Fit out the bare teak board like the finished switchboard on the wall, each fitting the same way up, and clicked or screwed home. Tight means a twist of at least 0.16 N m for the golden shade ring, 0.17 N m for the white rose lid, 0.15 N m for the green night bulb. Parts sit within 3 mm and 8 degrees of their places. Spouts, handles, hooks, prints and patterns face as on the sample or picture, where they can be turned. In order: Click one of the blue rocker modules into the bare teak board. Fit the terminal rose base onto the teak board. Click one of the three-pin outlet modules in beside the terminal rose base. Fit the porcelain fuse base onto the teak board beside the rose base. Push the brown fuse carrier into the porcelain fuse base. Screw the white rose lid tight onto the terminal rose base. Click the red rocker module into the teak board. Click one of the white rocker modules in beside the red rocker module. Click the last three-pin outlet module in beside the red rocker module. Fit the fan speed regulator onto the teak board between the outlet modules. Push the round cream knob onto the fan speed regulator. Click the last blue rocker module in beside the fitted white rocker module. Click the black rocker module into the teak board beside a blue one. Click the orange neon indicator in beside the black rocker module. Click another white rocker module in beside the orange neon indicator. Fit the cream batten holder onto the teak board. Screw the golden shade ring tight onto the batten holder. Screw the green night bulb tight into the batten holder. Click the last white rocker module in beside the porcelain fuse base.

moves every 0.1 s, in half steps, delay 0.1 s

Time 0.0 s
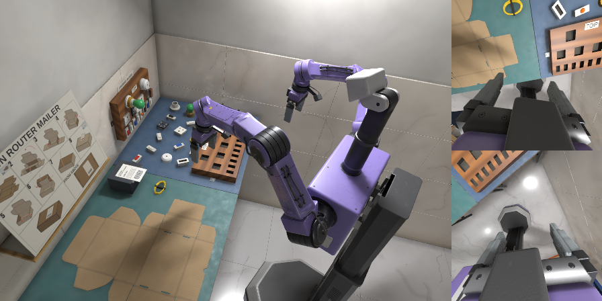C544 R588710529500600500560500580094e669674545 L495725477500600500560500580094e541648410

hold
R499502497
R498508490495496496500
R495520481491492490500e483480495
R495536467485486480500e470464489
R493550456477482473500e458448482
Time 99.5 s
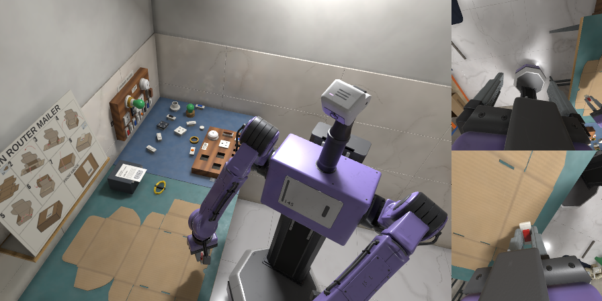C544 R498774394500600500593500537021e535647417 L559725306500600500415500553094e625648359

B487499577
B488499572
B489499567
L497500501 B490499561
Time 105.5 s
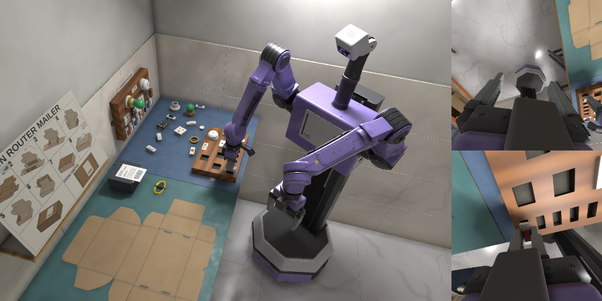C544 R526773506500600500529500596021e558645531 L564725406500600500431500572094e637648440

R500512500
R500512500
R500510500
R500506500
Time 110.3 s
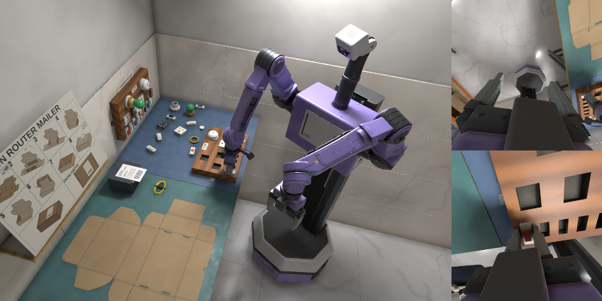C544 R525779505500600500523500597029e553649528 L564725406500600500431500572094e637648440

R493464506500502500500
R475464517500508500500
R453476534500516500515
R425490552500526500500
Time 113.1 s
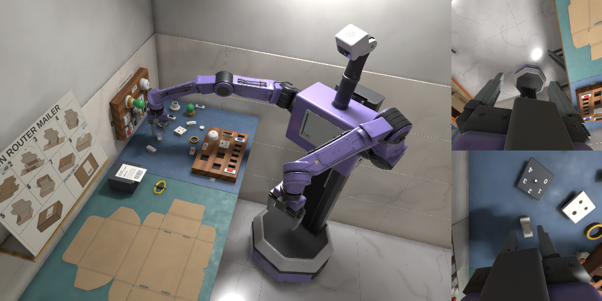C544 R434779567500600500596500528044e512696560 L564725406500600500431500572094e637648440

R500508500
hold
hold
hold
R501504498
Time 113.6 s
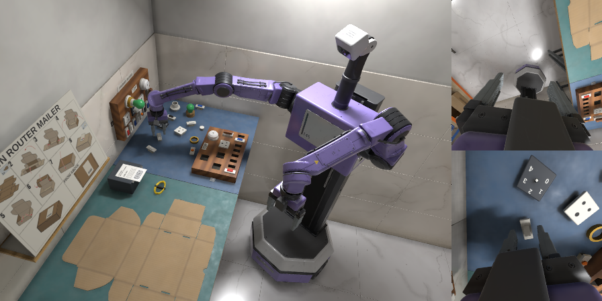C544 R434782567500600500596500528044e512697560 L564725406500600500431500572094e637648440

R502510496500498500500
R502518496
R501524498
R500524500
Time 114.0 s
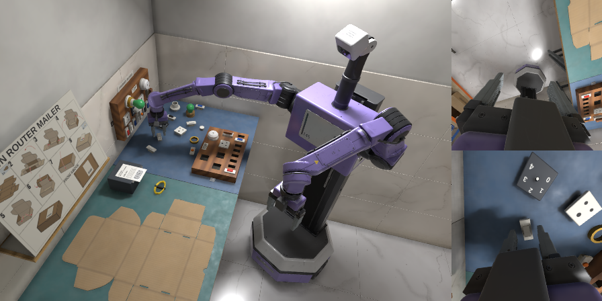C544 R434783567500600500596500529044e512698560 L564725406500600500431500572094e637648440

R500520500
hold
R500506500
hold
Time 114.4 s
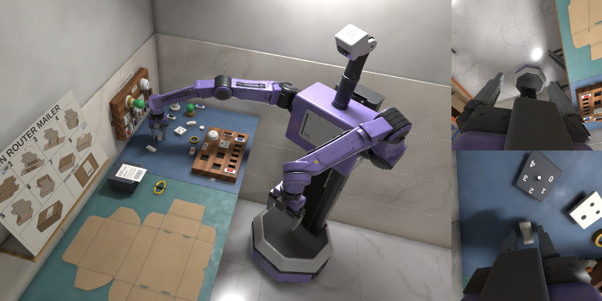C544 R434786567500600500596500529044e512701560 L564725406500600500431500572094e637648440

hold
hold
R500500500500500500460
R500498500500500500460
R500498500500500500474
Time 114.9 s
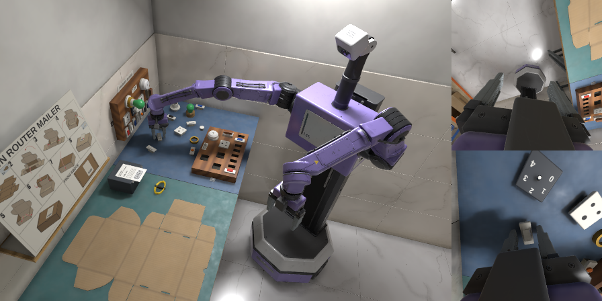C544 R434787567500600500596500529026e512701560 L564725406500600500431500572094e637648440

hold
hold
R502500501
hold
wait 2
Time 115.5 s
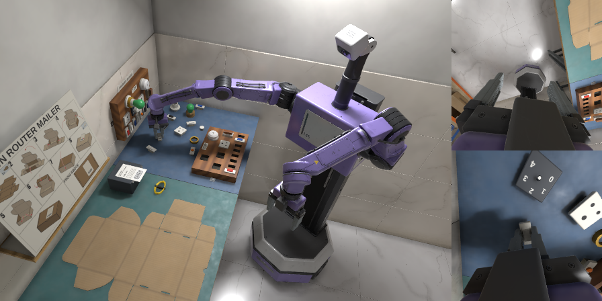C544 R434787567500600500596500529021e512701560 L564725406500600500431500572094e637648440

R501486498
R506470496500498500500
R524444484500492500500
R550428471500484500500
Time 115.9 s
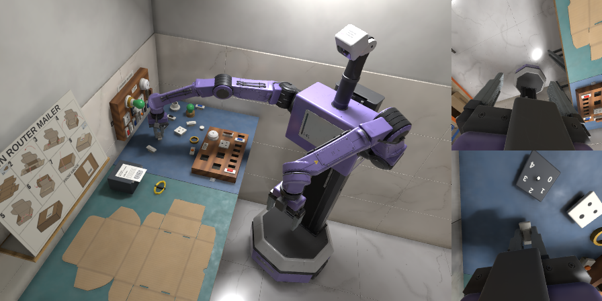C544 R434785567500600500596500529021e512699560 L563725406500600500431500572094e637648440

R579430454500476500500
R604444443501468498500
R619466436501464498500
R625482434501462498500
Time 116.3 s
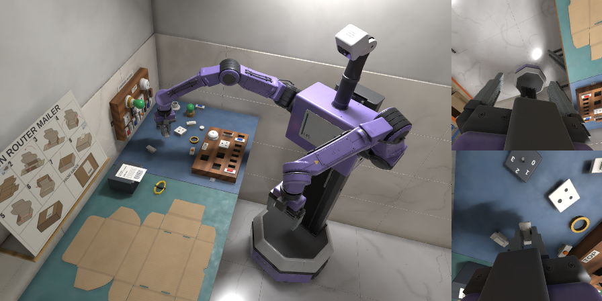C544 R446774559499600500591501542021e517678556 L564725406500600500431500572094e637648440

R625494433499462497500
R625498433499460497500
R626500431499460497500
R624500430501460498500
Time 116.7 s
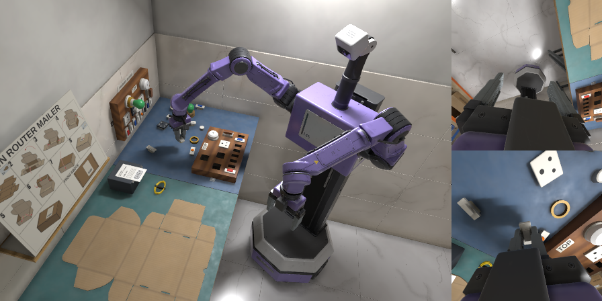C544 R463773550499600500582501558021e527662551 L564725406500600500431500572094e637648440

R624500430501460498500
R624500430501460498500
R624500430501460498500
R624500430500462500500
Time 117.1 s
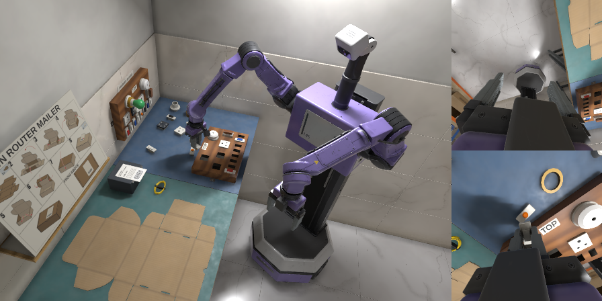C544 R486773538500600500565500576021e536653546 L564725406500600500431500572094e637648440

R624500432498462499500
R624500432498462499500
R624500432499460497500
R621500433501462498500
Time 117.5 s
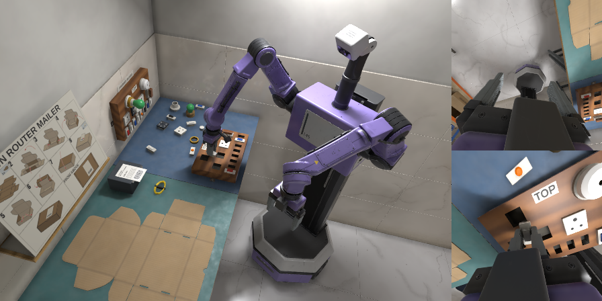C544 R505773527499600500547500588021e546647542 L564725406500600500431500572094e637648440

R615500437501464498500
R603500444501468498500
R575502458498476499500
R547504472498484499500
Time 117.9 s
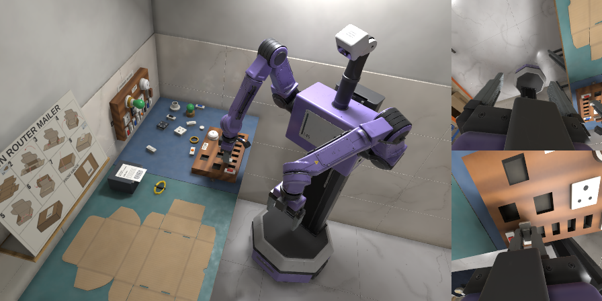C544 R523773517500600501529499596021e555643536 L564725406500600500431500572094e637648440

R523508486
R509512493
R503512499
R501510498
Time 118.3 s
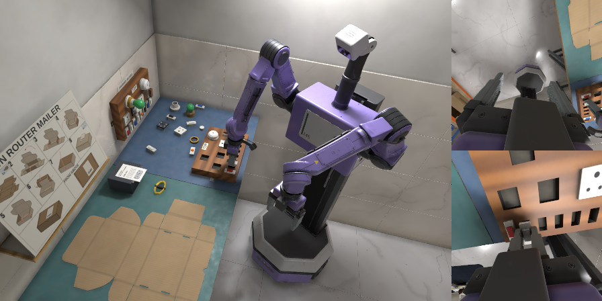C544 R528774514500600500524500597021e557643535 L564725406500600500431500572094e637648440

R500506500
R500504500
hold
hold
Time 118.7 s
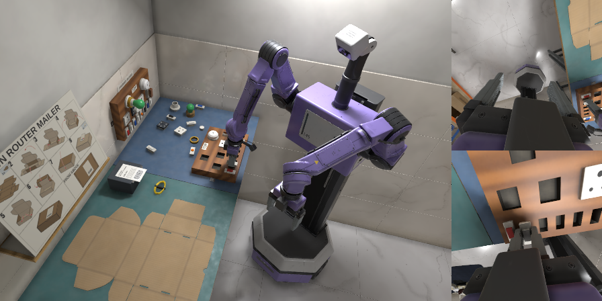C544 R528775514500600500524500597021e556644534 L564725406500600500431500572094e637648440

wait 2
R502502501500498500500
R502506501
R502508501
R500510500
R500510500
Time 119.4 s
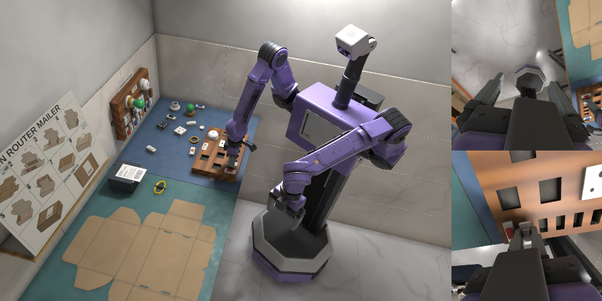C544 R528776514500600500523500597021e556644534 L564725406500600500431500572094e637648440

hold
hold
hold
R500508500
R500516500
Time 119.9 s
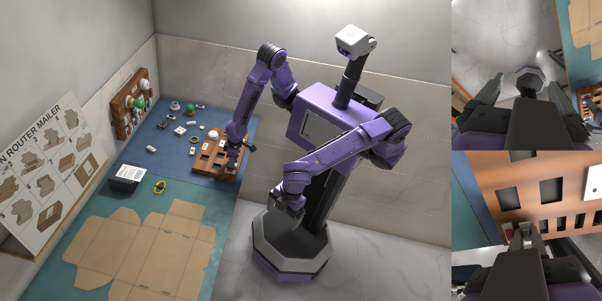C544 R528777515500600500523500597021e555645533 L564725406500600500431500572094e637648440

R500524500
R500528500
R500528500
R500530500
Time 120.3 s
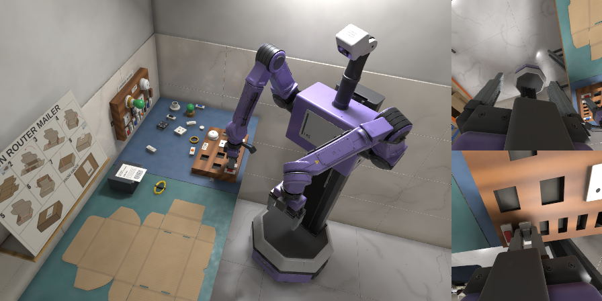C544 R528779515500600500523500597021e553646532 L564725406500600500431500572094e637648440

hold
hold
R500514500
R500506500
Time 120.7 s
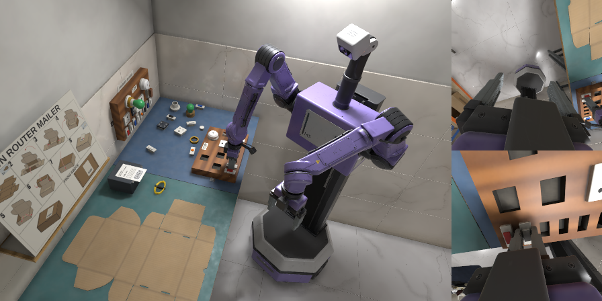C544 R528780515499600500523500597021e552647531 L564725406500600500431500572094e637648440

R500504500
hold
hold
hold
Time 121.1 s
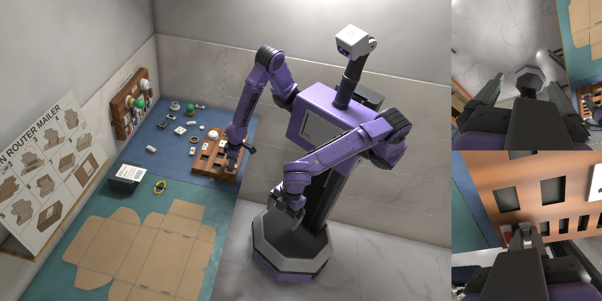C544 R528780515499600500523500597021e553647532 L564725406500600500431500572094e637648440

hold
R500500500
R500498500
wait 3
R500498500501500498510
R500498500501500498508
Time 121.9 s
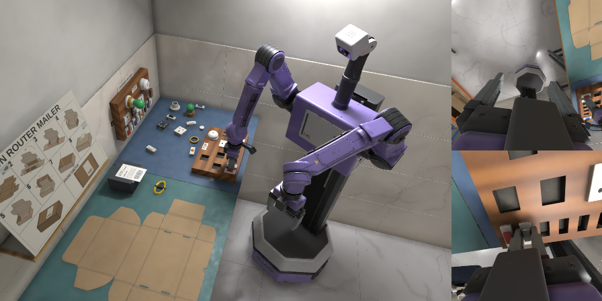C544 R528780515499600500523500597021e553647532 L564725406500600500431500572094e637648440

hold
hold
hold
hold
R499480502
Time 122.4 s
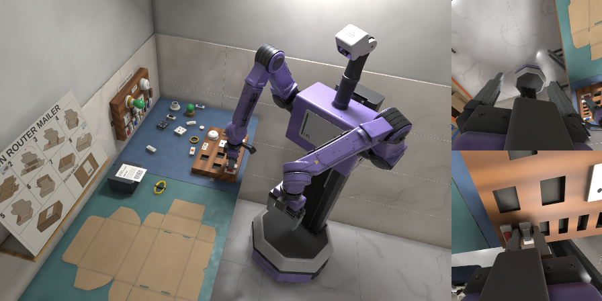C544 R528780515500600500523500597029e553646532 L564725406500600500431500572094e637648440

R496464505500498500500
R480462520500490500500
R461476540500480500540
R437490564500468500540
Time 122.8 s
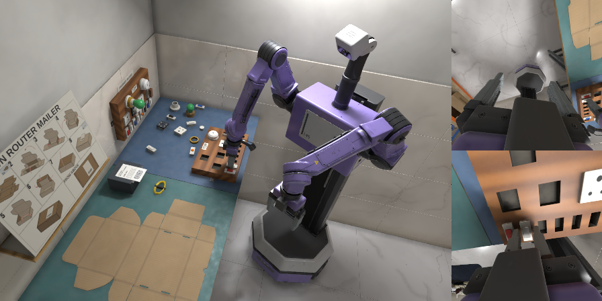C544 R526775516500600500521500598029e555644534 L564725406500600500431500572094e637648440

R419498580500458500538
R407502593500452500500
R404502596500450500500
R402502599502450501500e447522597
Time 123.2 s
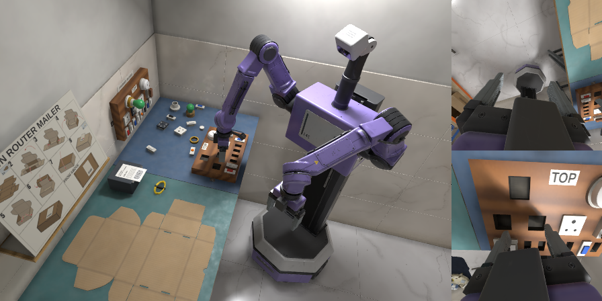C544 R516774526500600500502500600072e548644545 L564725406500600500431500572094e637648440

R402500599502450501500e453526597
R402500599502448501500
R402500599502448501500
R402500599501448503500
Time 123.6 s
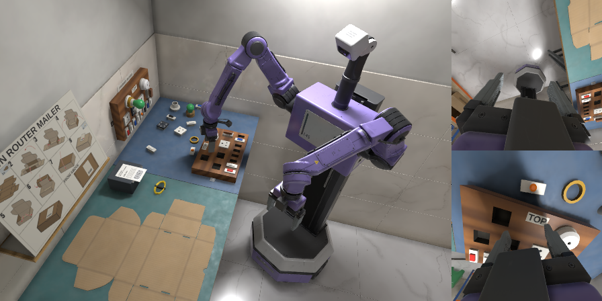C544 R498774544501600500471501596072e540648561 L564725406500600500431500572094e637648440

R400500598501450503500
R400500598501450503500
R400502598502450501500e472550564
R402502599502450501500e469550545
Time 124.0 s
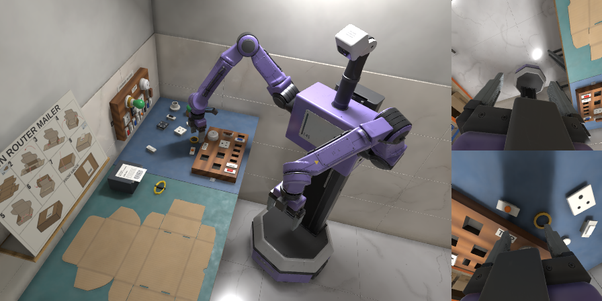C544 R482774559500600500445500583072e535655576 L564725406500600500431500572094e637648440

R403500597500450500500e470554539
R408500591500452500500e471556537
R416500581500458500500e472554529
R438506562501468503500e477544518
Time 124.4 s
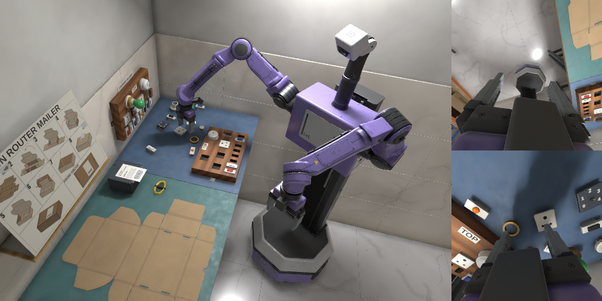C544 R467775574501600500424501565072e530664584 L564725406500600500431500572094e637648440

R458514541501480503500
R480524520
R491532507
R497532501
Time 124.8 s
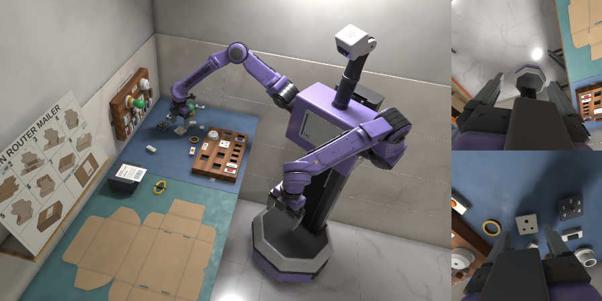C544 R460777581500600500417500556072e527671586 L564725406500600500431500572094e637648440

R498526499
R500516500
hold
hold
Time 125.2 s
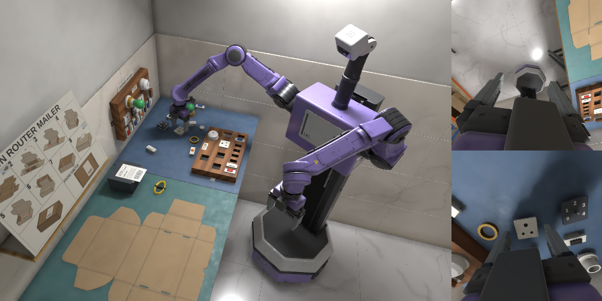C544 R460781581500600500417500556072e525673586 L564725406500600500431500572094e637648440

hold
R500504500
R500510500500502500500
R500520500
R502526501
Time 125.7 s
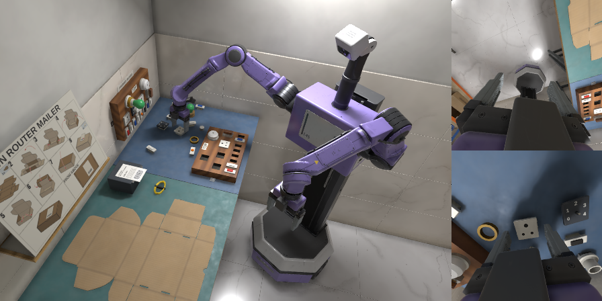C544 R460782581500600500417500556072e525674586 L564725406500600500431500572094e637648440

R502526501
R500520500
hold
hold
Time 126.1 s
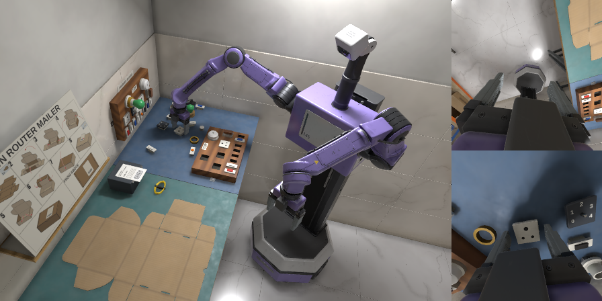C544 R460786581500600500418500557072e524676586 L564725406500600500431500572094e637648440

R500502500
hold
R502500501500500500460
R502500501500500500460
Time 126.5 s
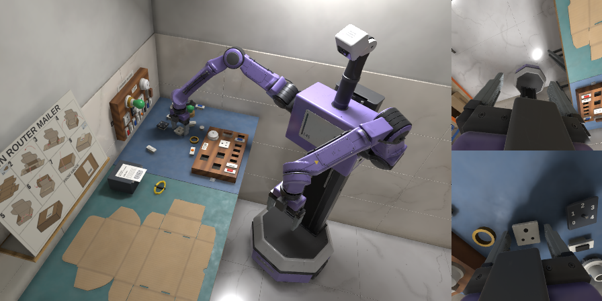C544 R460787581500600500418500557072e523677586 L564725406500600500431500572094e637648440

R502500501500500500460
R500500500500500500490
R500500500500500500490
R500500500500500500490
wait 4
R501486498
R505470493500502500500
R516442479500510500500
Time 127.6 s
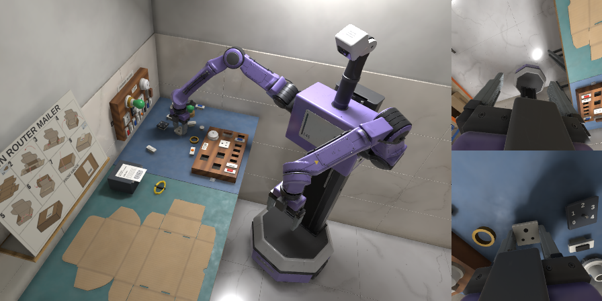C544 R460786581500600500418500557049e523677586 L564725406500600500431500572094e637648440

R529426458500520500500
R548428436500532500500
R561446420501542498500
R569470408501548498500
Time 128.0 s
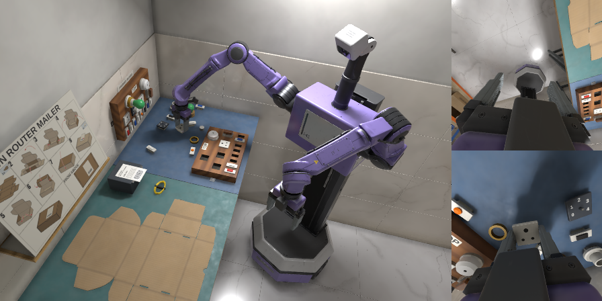C544 R464777576499600500423499564049e527667582 L564725406500600500431500572094e637648440

R570488404499550497500
R573496403498550499500
R574500401498550499500
R574498401500550500500
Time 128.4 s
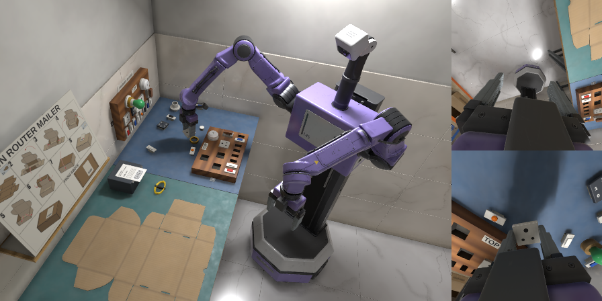C544 R475773561500600500443500582049e532657571 L564725406500600500431500572094e637648440

R574500401500550500500
R574500401500550500500
R574500401498550499500
R573500403499550497500
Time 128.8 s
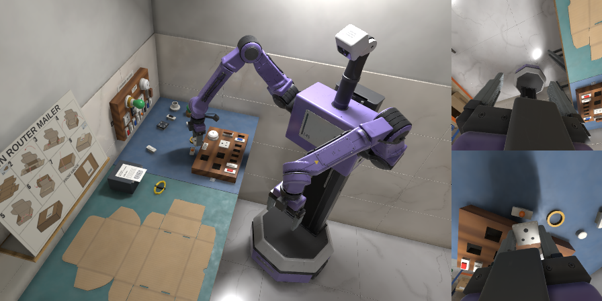C544 R486773545499600500468499595049e536651557 L564725406500600500431500572094e637648440

R573500403499550497500
R573500403500550500500
R571500402500550500500
R568500410500546500500
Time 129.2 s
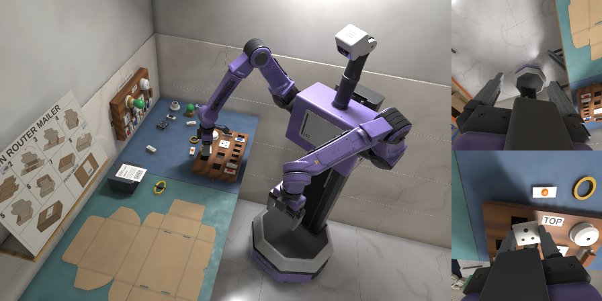C544 R496773531500600500492500600049e543648543 L564725406500600500431500572094e637648440

R560500417498542499500
R546500439498532499500
R528502460498520499500
R515506480
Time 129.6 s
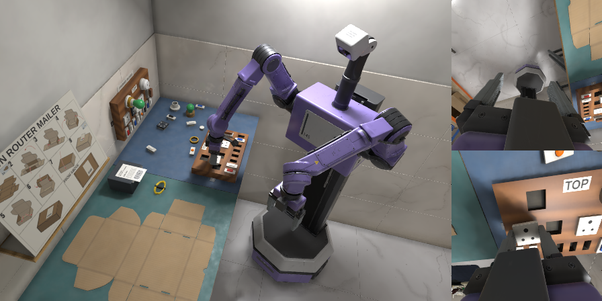C544 R508773516500600500519500598049e551648532 L564725406500600500431500572094e637648440

R506512492
R501512498500502500500
R500510500
R500506500
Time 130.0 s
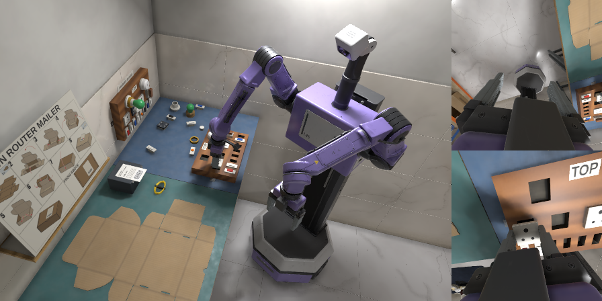C544 R510775513500600500524500597049e551648530 L564725406500600500431500572094e637648440

R500504500
hold
hold
hold
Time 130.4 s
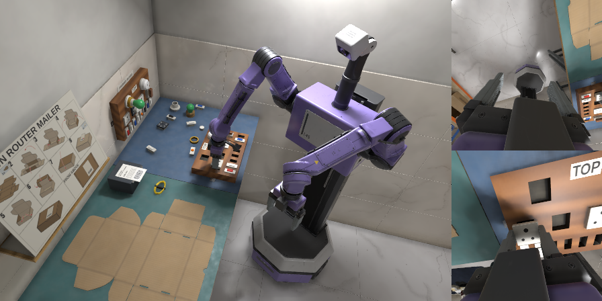C544 R510776513500600500524500597049e551649529 L564725406500600500431500572094e637648440

hold
R500502500
R500506500
R499508502
R500510500
R500510500
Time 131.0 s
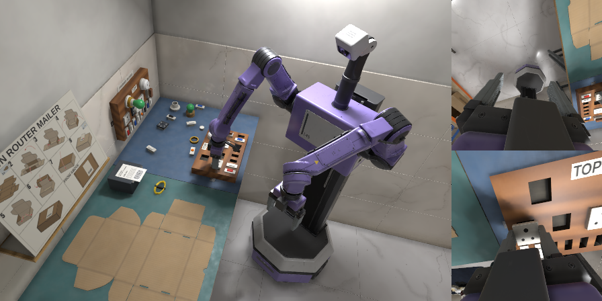C544 R510776513500600500524500597049e550649529 L564725406500600500431500572094e637648440

hold
hold
hold
hold
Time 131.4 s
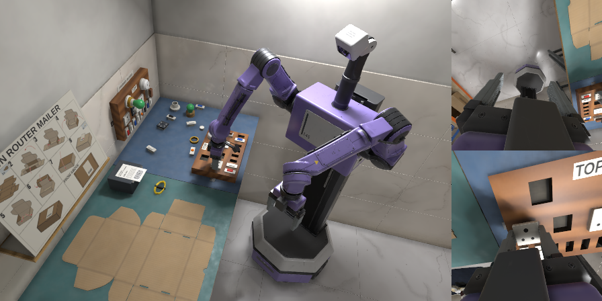C544 R510778513500600500524500597049e549650529 L564725406500600500431500572094e637648440

R500508500
R500516500
R500522500
R500524500
R500524500
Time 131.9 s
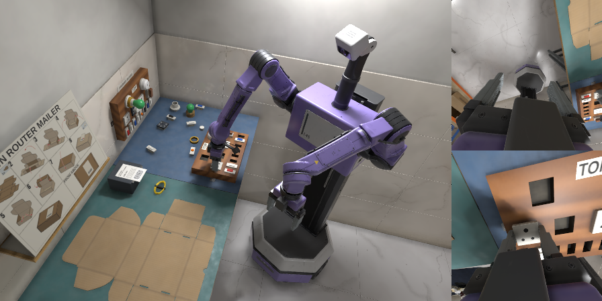C544 R510780513500600500524500597049e548651528 L564725406500600500431500572094e637648440

R500526500
R502528501
R500526500
R500516500
R500506500
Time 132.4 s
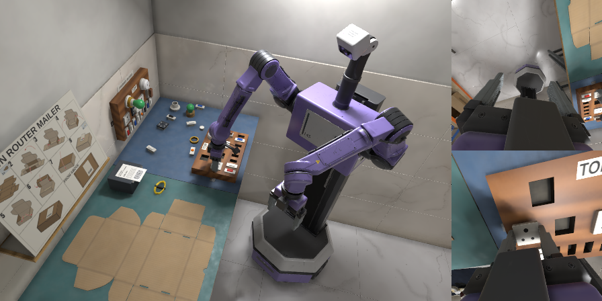C544 R510780513499600500524500597049e547652528 L564725406500600500431500572094e637648440

R500504500
hold
hold
hold
hold
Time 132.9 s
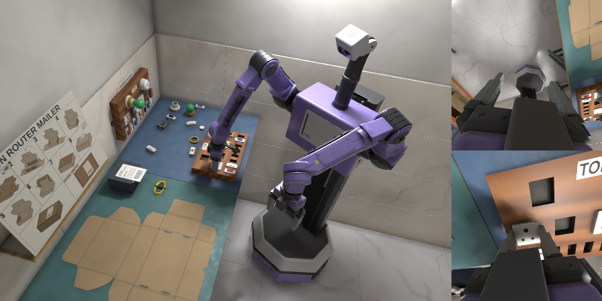C544 R510780513500600500524500597049e548652528 L564725406500600500431500572094e637648440

hold
R500500500
R500498500
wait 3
R500498500500500500510
R500498500500500500508
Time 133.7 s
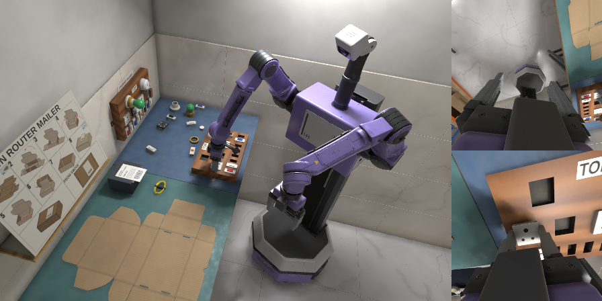C544 R510780513500600500524500597049e548652528 L564725406500600500431500572094e637648440

hold
hold
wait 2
R499480502
R495464507501496498500
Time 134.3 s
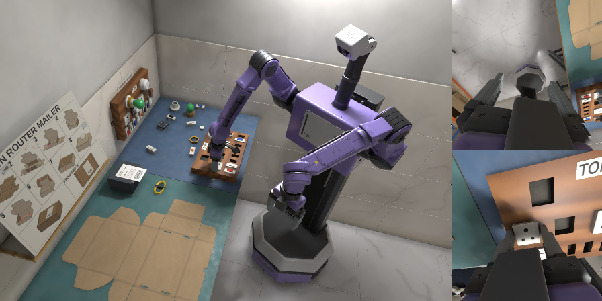C544 R510780513500600500524500597057e548651528 L564725406500600500431500572094e637648440

R480462522500488500500
R462476542500480500515
R439490565500468500500
R420498583500460500500
